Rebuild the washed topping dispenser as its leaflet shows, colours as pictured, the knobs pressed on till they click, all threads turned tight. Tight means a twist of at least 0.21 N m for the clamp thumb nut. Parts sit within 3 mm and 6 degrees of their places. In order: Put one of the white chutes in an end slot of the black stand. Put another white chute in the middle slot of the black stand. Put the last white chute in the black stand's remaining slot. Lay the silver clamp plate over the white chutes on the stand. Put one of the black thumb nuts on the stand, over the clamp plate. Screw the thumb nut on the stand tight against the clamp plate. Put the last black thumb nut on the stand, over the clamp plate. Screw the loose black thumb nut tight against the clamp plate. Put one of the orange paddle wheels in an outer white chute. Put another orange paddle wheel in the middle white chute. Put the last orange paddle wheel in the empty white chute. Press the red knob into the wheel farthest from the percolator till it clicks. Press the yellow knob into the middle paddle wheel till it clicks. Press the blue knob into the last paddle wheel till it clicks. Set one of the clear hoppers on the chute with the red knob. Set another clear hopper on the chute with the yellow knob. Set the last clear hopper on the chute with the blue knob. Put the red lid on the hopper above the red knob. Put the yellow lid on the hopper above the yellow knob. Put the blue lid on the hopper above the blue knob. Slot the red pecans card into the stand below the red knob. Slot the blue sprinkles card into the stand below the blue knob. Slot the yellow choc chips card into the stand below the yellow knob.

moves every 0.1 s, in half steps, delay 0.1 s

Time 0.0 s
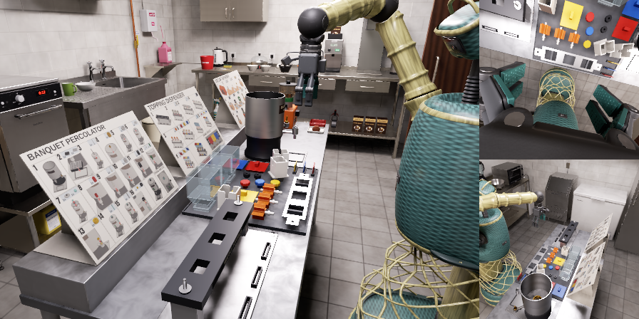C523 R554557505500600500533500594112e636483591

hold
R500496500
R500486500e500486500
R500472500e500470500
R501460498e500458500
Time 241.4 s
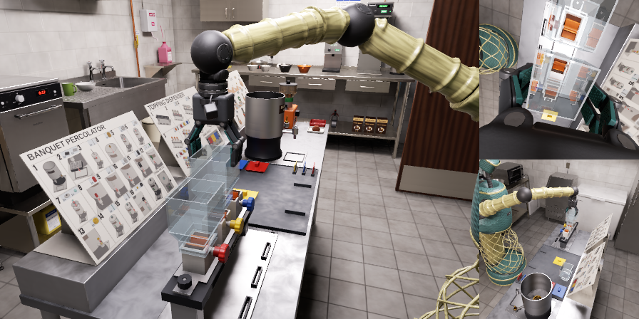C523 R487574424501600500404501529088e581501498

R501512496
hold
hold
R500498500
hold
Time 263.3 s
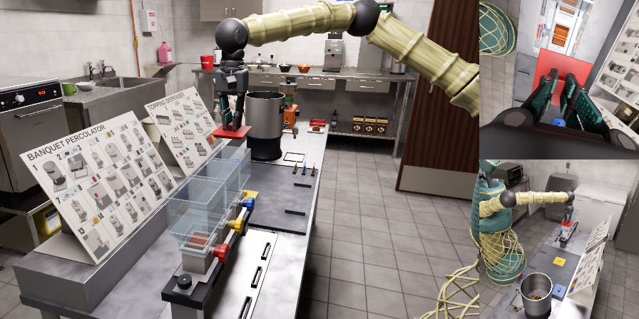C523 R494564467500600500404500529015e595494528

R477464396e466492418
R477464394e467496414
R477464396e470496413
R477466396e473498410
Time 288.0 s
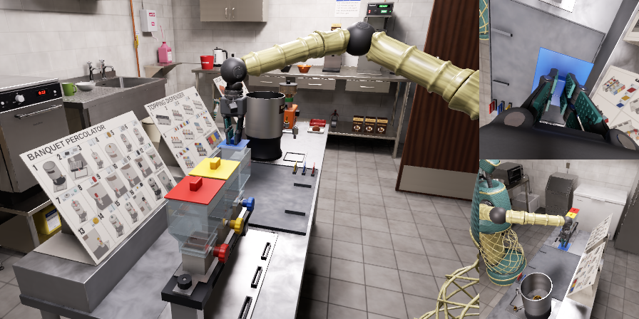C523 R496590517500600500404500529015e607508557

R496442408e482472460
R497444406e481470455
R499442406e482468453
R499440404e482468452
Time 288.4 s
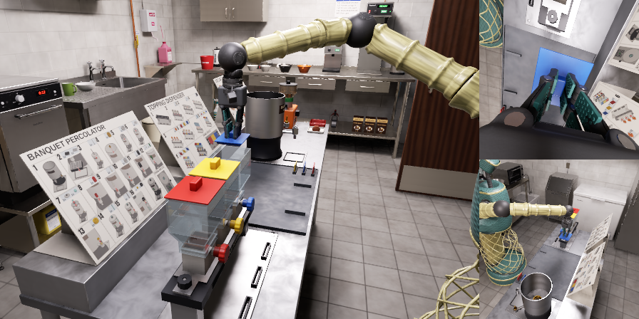C523 R495578498500600500404500529015e603502547

R499442406e481470449
R499442406e482470445
R499444406e482472443
R499450404e481476441
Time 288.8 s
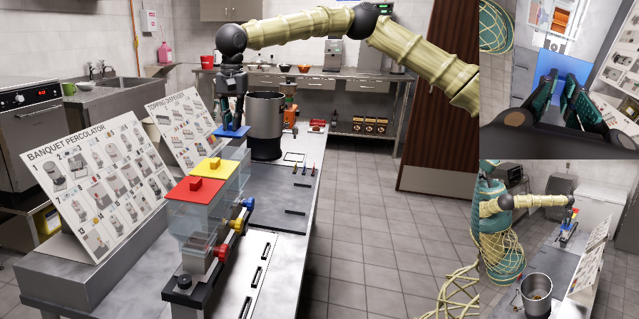C523 R495566477500600500404500529015e599495535

R497458406e479480440
R497476414e479486447
R498496425e481494455
R500514440e482504468
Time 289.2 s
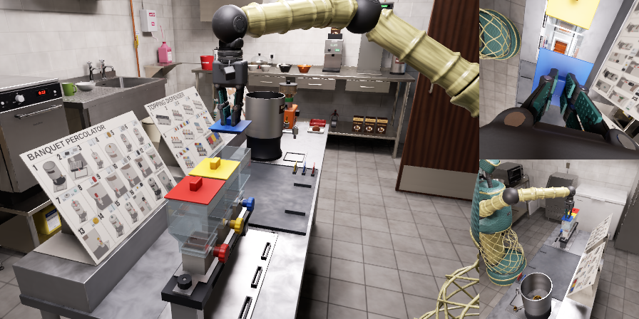C523 R495559458501600500404500529015e594492523

R500526454e485508477
R499532473
R499532487
R501524496
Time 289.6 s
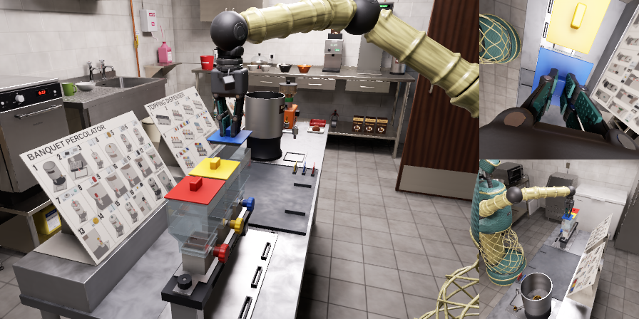C523 R495563450500600500404500529015e592493520

R501516498
hold
hold
hold
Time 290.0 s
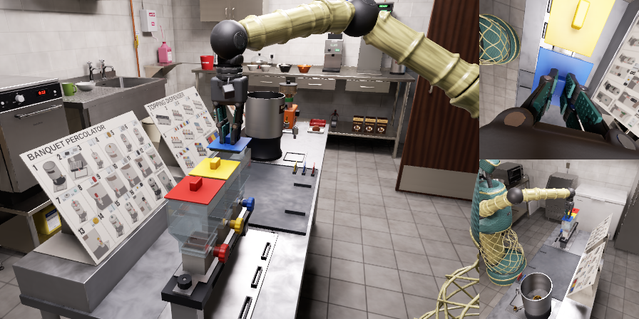C523 R495567449500600500404500529015e591495520

hold
hold
R500508500
R500516500
R500520500
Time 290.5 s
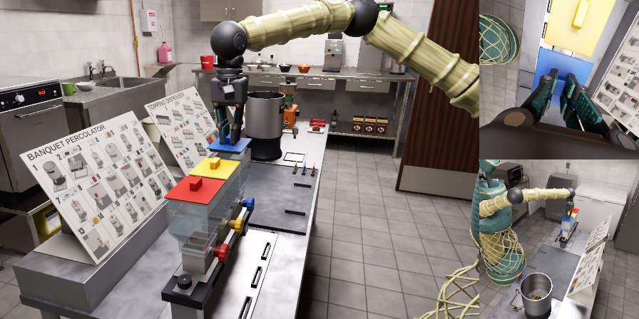C523 R495569450500600500404500529015e591495520

R500518500
R500516500
R500514500
R500508500
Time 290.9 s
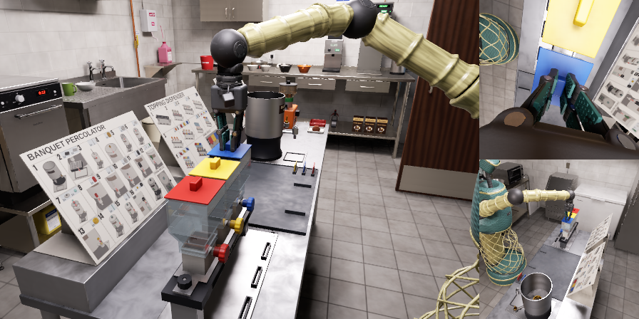C523 R495573450500600500404500529015e590496520

hold
hold
R501498498500500500515
hold
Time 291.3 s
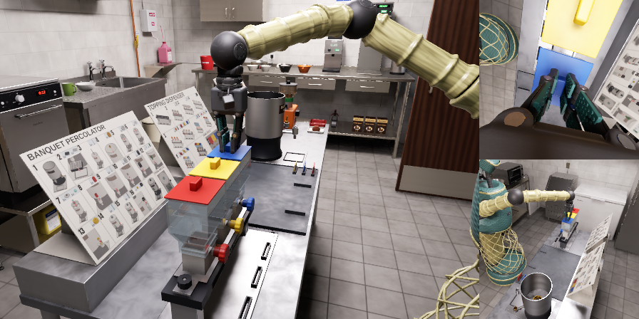C523 R495573450500600500404500529019e590496520

R500500500
hold
hold
hold
R501486498e501502504
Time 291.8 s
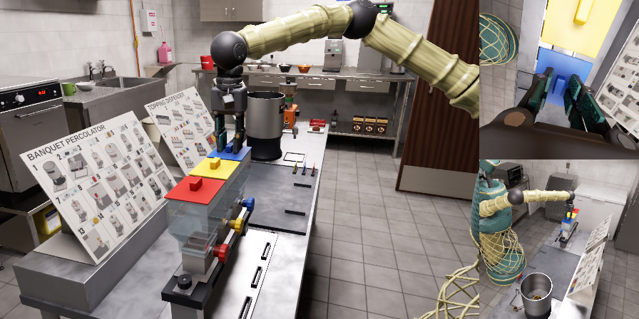C523 R495573450500600500404500529031e590496520

R502472501
R508462510500498500500
R516460519502494501500
R525464532503488503500
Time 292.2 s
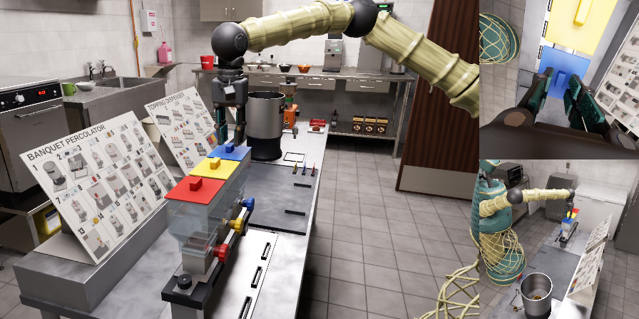C523 R495567451500600500404500528031e591495521

R533476544503484503500
R546496558504480501500e539492562
R555518571506476502500e544500574
R557536578508472502500e549504580
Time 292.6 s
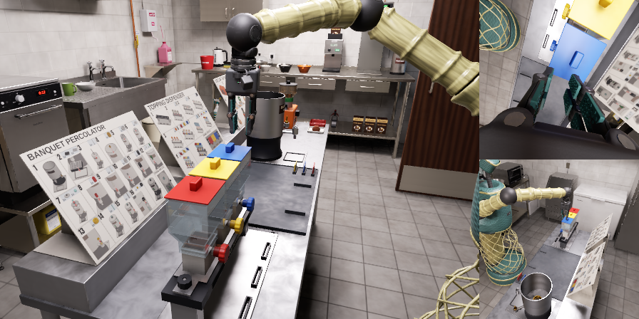C523 R505565464497600503401497513031e601491535

R559544578508472502500e551508580
R562548577507472504500e553514579
R561550579507472504500e556516577
R561550579508472502500e556520575
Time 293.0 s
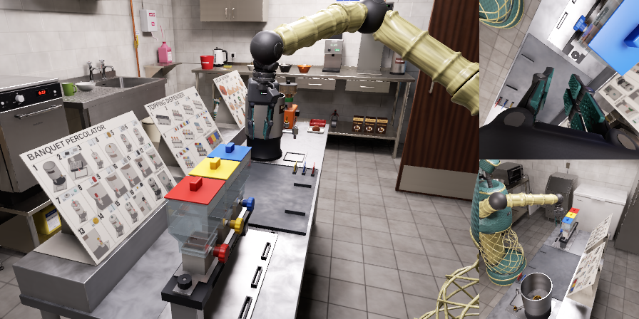C523 R518575481493599508401493491031e613494552

R561548579508472502540e559522574
R561548579508472502540e563524573
R561548579508474502540e564526569
R561550579506474502532e566530568
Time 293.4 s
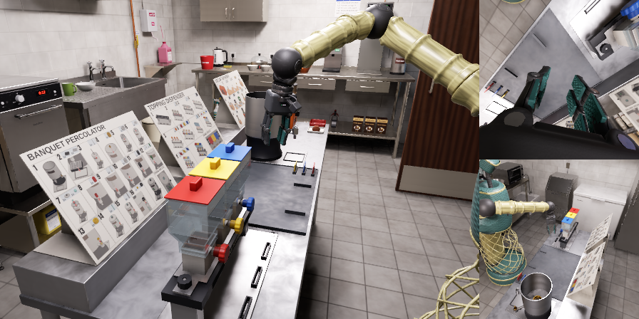C523 R531586499488599511405492470067e626499568

R561550579508472502500e571534567
R561548579508472502500e575538566
R561548579508472502500e578542563
R561550579507472504500e583546560
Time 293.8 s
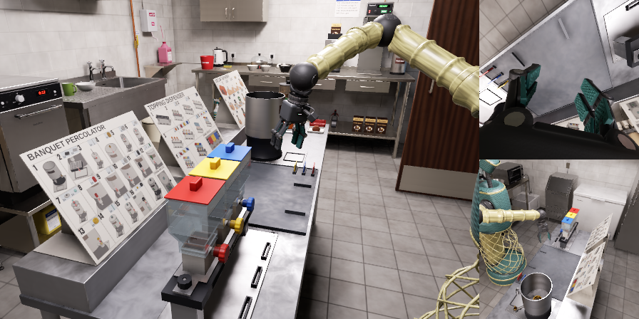C523 R545597516484598513413492451074e643507583

R561550579507472504500e588548557
R561548579508474502500e590556556
R561548579508472502500
R561550579507472504500
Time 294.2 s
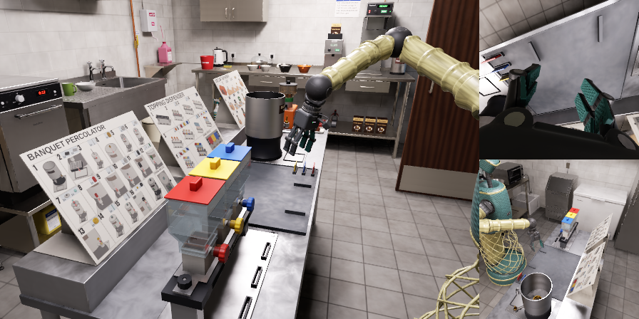C523 R558607533478597514426493433074e663519595

R561550579507472504500
R561550579510472503500e612582539
R561550579510472503500
R561550579508472502500
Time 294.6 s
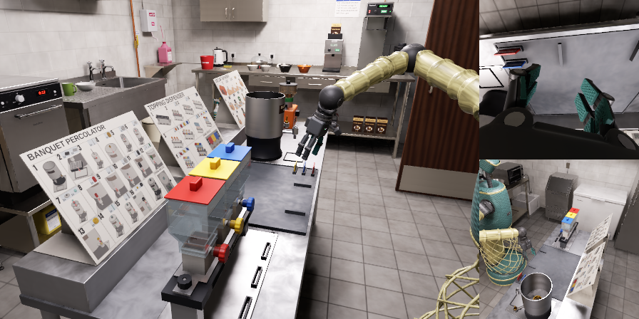C523 R571618551472595514442495418074e687537604

R559548578507474504500
R559546574507474504500
R554542567507476504500
R548538559506480502500
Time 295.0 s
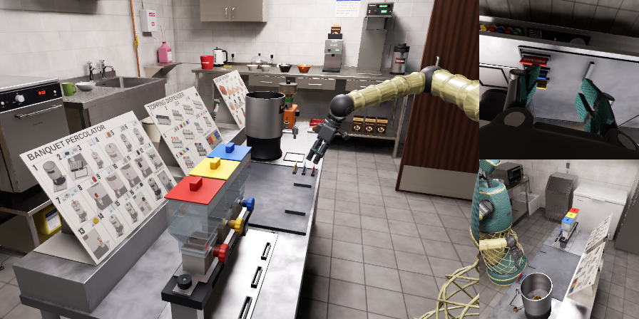C523 R583628567467594512460497408074e713560605

R540532550506484502500
R529522537506488502500
R520516526504492501500
R510510515502496501500
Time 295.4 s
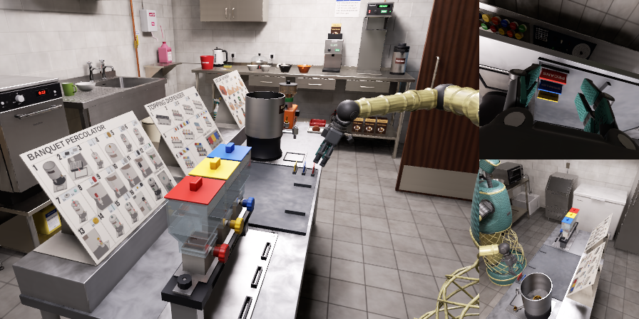C523 R590634576464593511469500405074e726574601

R506506508502498501500
hold
hold
hold
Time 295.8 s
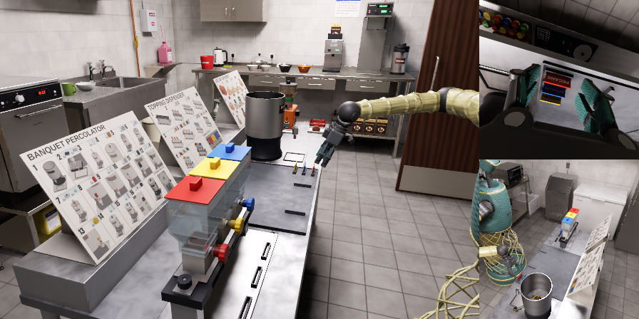C523 R591635577464593511470500404074e728575601

hold
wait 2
R494514500
R487530503
R484536504
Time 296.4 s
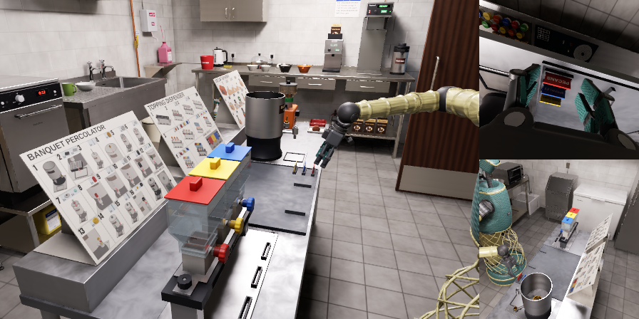C523 R589638577464593511470500405074e726573602

R487530503
R491522502
R494514500
hold
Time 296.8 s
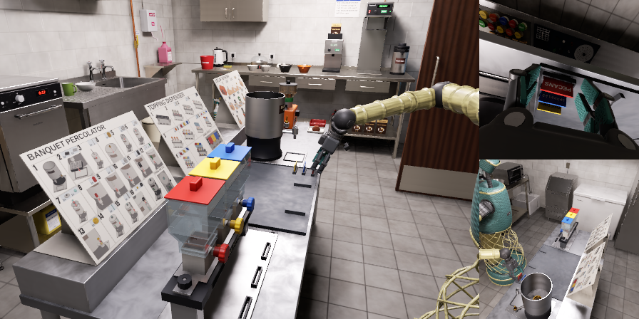C523 R587643578464593511470500405074e722569603

hold
R501500498500498500474
hold
hold
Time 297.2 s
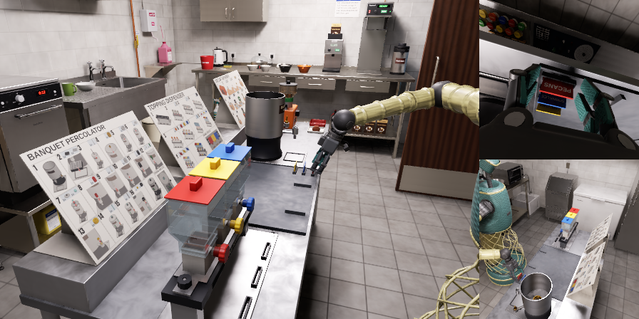C523 R587644578464593511471500404068e722569603

hold
R500498500
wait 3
R501492498
R501484498
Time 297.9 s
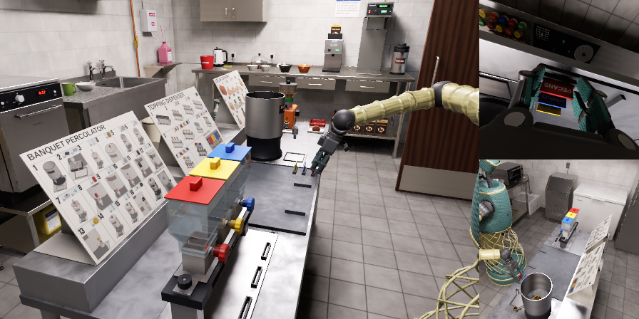C523 R587644578464593511471500404059e722570603

R501478498
R499474498
R494476490
R491480479
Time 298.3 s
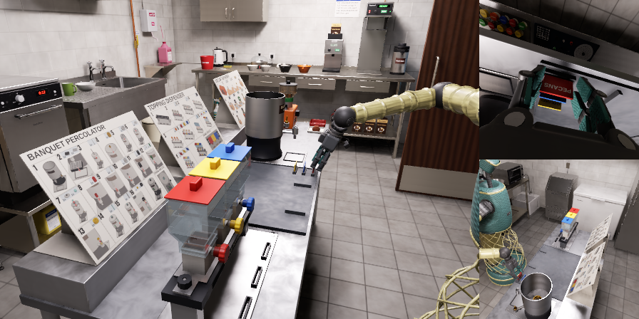C523 R587639578464593511471500404059e722570603

R485482463
R479484449
R471484432
R464484418
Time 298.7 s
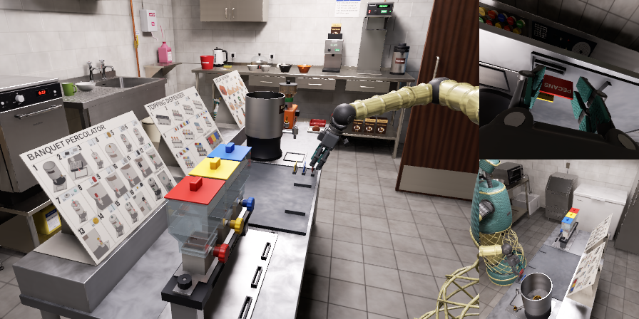C523 R583636569464593511471500404059e713560605

R459488406
R459494400
R457498399e375418488
R457498399e376432483
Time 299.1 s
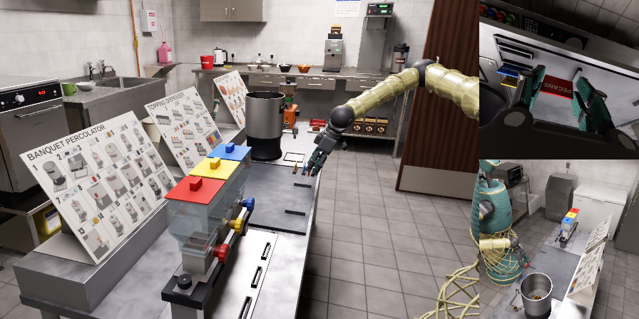C523 R575634549464593512471501404059e687540604

R457498399e373440473
R458498397e374446468
R458498397e376456460
R457498399e378462454
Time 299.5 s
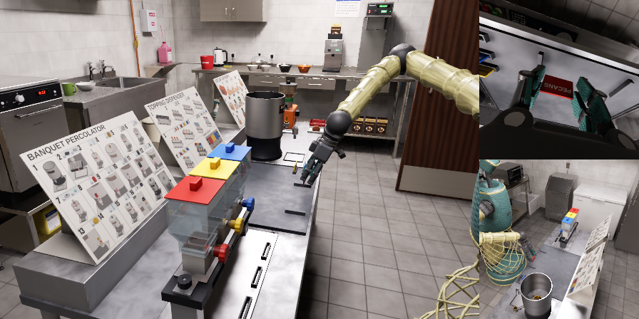C523 R566634527464593512471501404059e659528597

R457498399e381468449
R457498399e387474444
R457498399e390480439
R457498399e395484436
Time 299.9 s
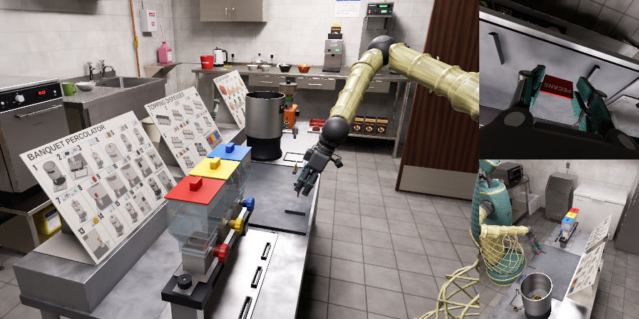C523 R557633505464593512471501404059e634522584

R459498400e401488431
R457498399e404490428
R457498399e409492423
R457498399e415496423
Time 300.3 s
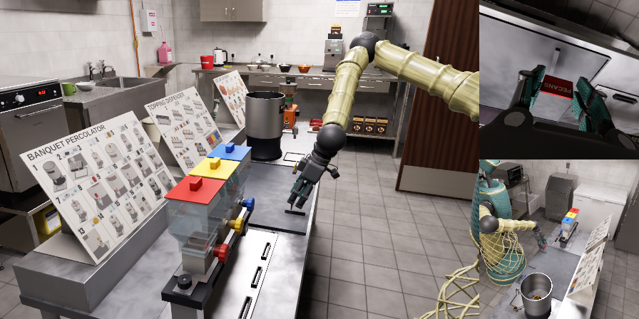C523 R549633486464593512471501404059e617520573

R459498400e420500420
R459498400e426502422
R457498399e430504416
R457500399e434504416
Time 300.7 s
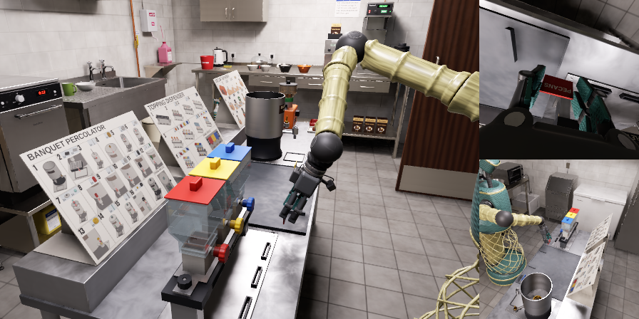C523 R540633465464593511471501404059e600520555

R459498400e440504415
R459498400e445508414
R459498400e449512413
R459500400e452512410
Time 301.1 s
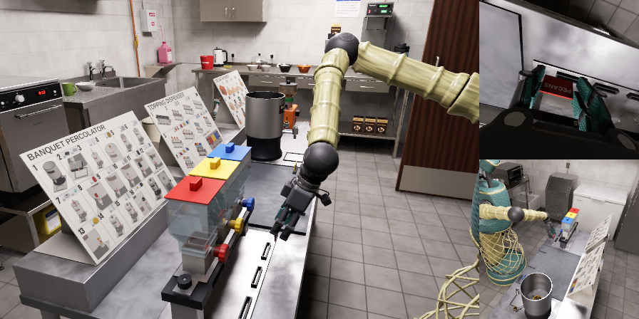C523 R531633443464593512471501404059e586521536

R459500402e457514414
R457498399e461516415
R459498400e464518411
R459500400e469518411
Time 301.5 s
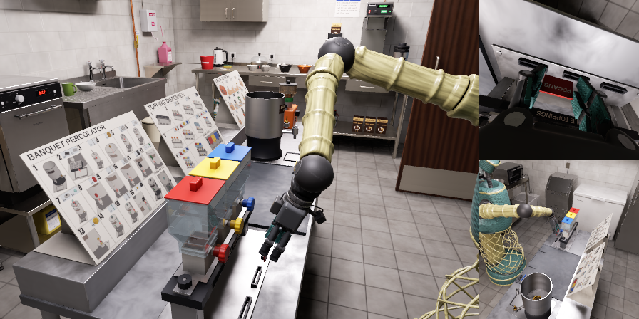C523 R521633421465593512471501404059e576524516

R458500403e473518410
R461502408e477522417
R468506421e481526426
R472512434
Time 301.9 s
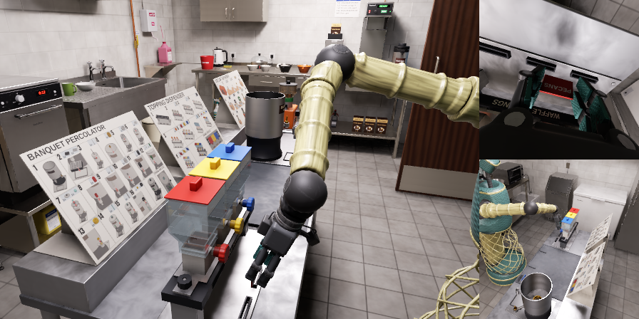C523 R512633398465593512471501404059e569530492

R480514453
R486514467
R492514483
R496512493
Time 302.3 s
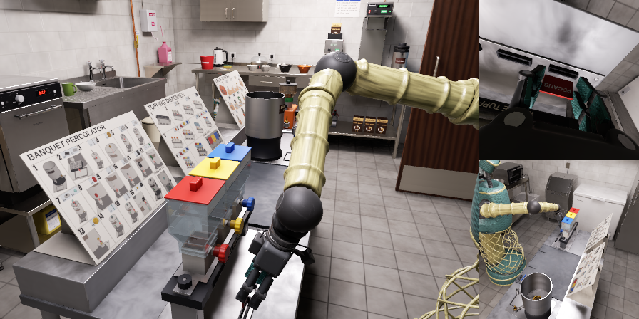C523 R508637388464593511471501404059e568533484

hold
hold
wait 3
R499500502
Re498510506
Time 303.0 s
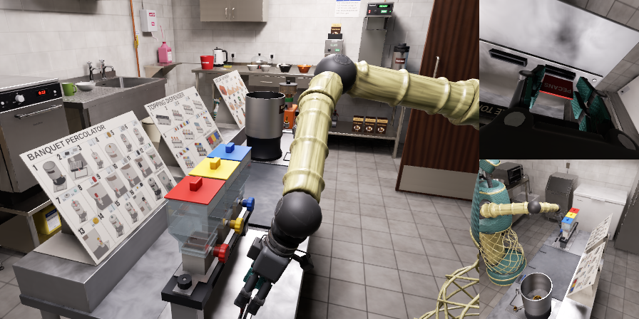C523 R508638388464593511471500404059e568533484

hold
hold
hold
hold
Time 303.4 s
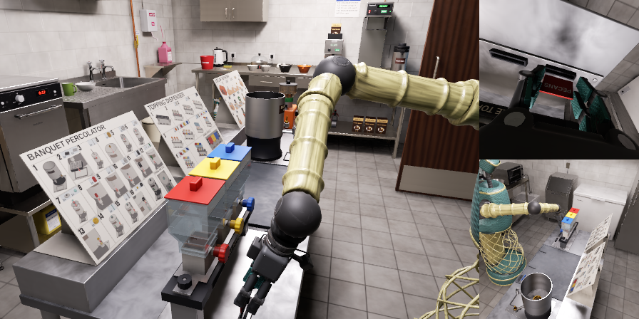C523 R508638388464593511471500404059e567535484

hold
hold
R502508499
R504518499
R502522499
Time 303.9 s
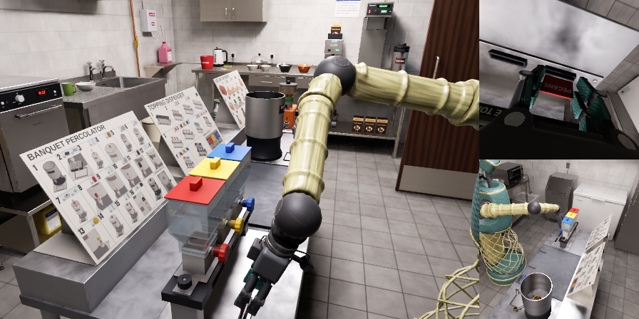C523 R508640388464593511471500404059e567535484

R501518498
R500516500
R500514500
R500508500
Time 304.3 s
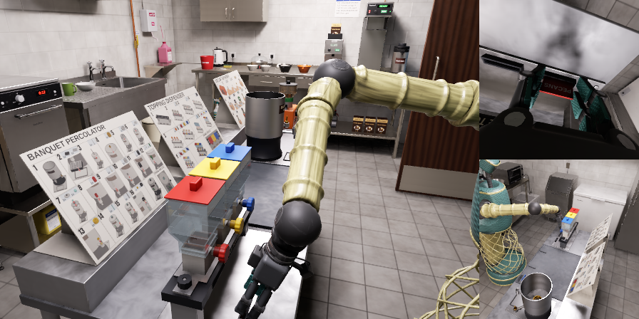C523 R508643388464593511471500404059e567537483

hold
hold
R500500500500500500513
hold
hold
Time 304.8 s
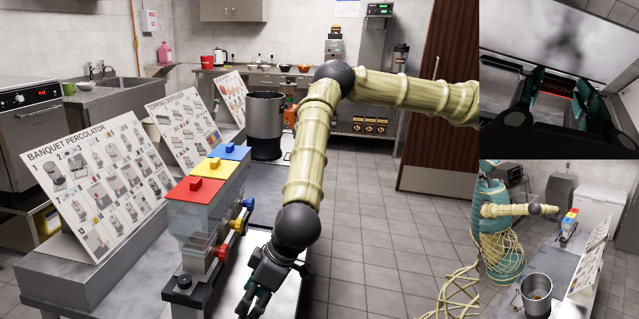C523 R508644388464593511471500404068e567537483

hold
hold
hold
R507486498
R511474497e504486509
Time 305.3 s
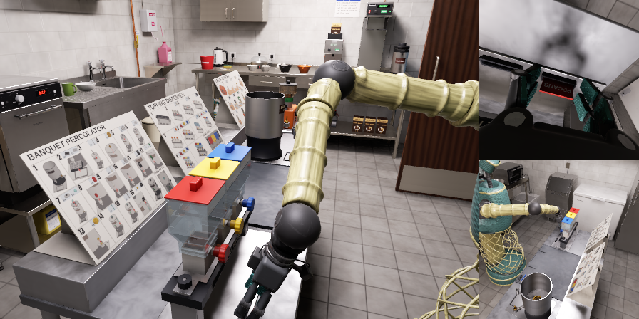C523 R508643388464593511471500404072e567536483

R517460505e505478518
R525456515e509468527
R531450529e512458539
R538454544e517456552
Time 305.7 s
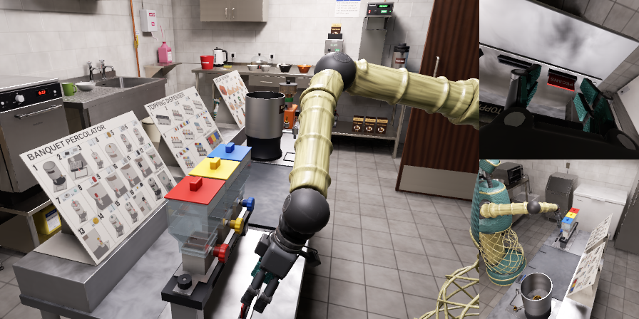C523 R513634391464593511471500404072e569530489

R540464565e520460570
R540478581e523468581
R536492595e526476588
R537502601e528482593
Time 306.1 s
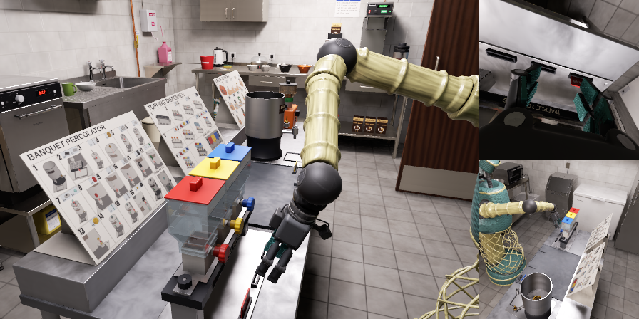C523 R521628405463592511471500404072e572524500

R536504603e532486594
R536504603e537488593
R535504605e541488592
R536504603e544490591
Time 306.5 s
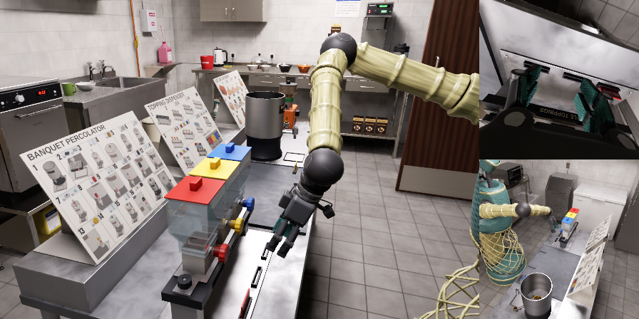C523 R529629430464593511471500404072e582520526

R535504601e548492590
R535504601501502498503e552494589
R536504603e558496591
R537504601e561496587
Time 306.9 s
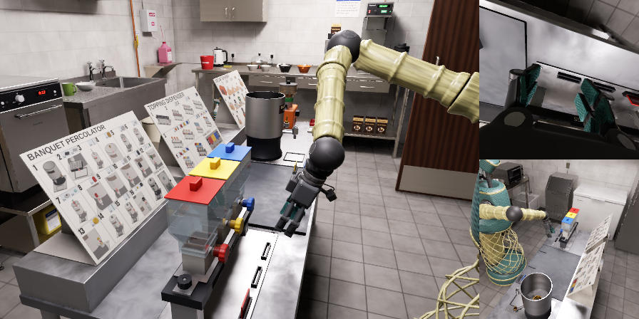C523 R537630452464593511471500404075e593518545

R537504601e566498584
R536504603e572500584
R536504603e577502583
R537504601e580504580
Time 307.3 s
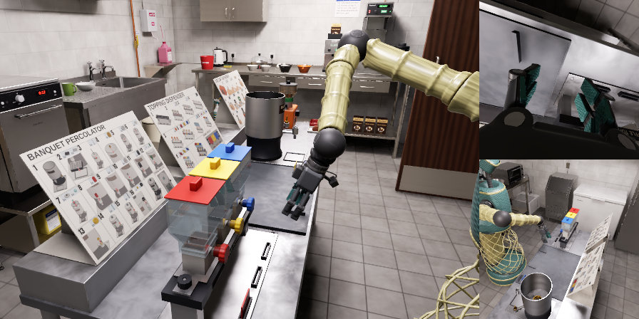C523 R545631474464593511471500404075e608519564

R535504601e585506577
R535504601e590510574
R536504603e594516571
R537502601e599516569
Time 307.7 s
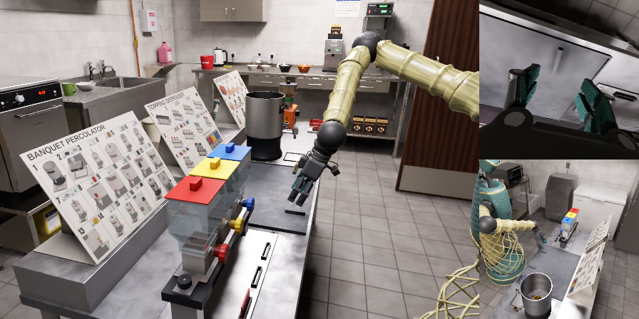C523 R552632496464593511471500404075e628521581

R537504601e603518563
R535502601e606522558
R535502601e608528552
R537504601e613532550
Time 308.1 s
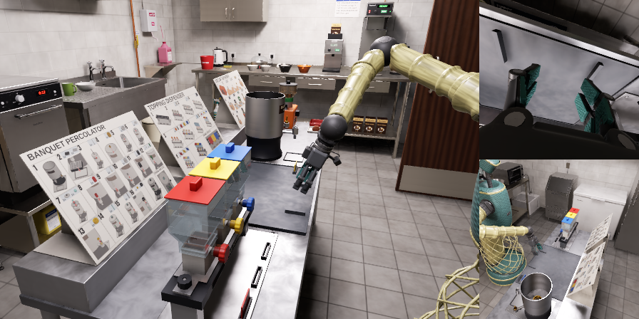C523 R560632518464593511471500404075e652526594

R537504601e614538544
R537502601
R537504601
R535504601
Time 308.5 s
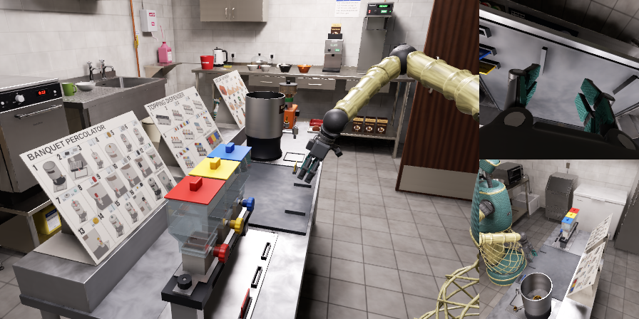C523 R568633541464593510471499404075e677535603

R535504601e611564518
R535504599
R534502594
R531500589
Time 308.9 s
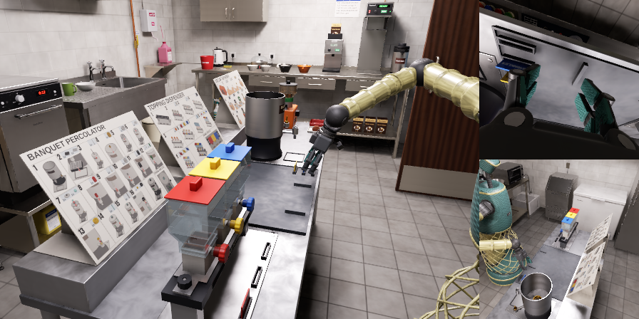C523 R574634560464593510471499404075e696546605

R527502576
R522502564
R516500548
R510500532
